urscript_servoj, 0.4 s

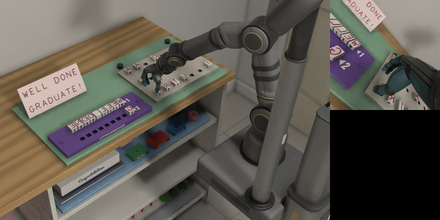R joints -10 11 5 119 -31 16 40, 499 102 74, 0 0 -100, 100 3 0, 43, tips 13 11 105, 18 67 105, 3 67 105. Torso joints 523. Base. Camera -519 987 1146, 55 -51 -66, -66 -75 3
servoj([-0.1761, 0.1949, 0.0792, 2.0713, -0.5468, 0.2800, 0.7006])
rq_move(119)
set_thumb([0.013, 0.011, 0.105])
set_index([0.018, 0.067, 0.105])
set_middle([0.003, 0.067, 0.105])
set_torso([0.523])
set_base([0.000, 0.000, 0.0000])

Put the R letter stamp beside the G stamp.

servoj([0.1654, 0.2024, 0.2218, 2.1240, -0.2792, 0.1791, 0.2648])
rq_move(118)
set_base([0.000, 0.000, 0.0003])
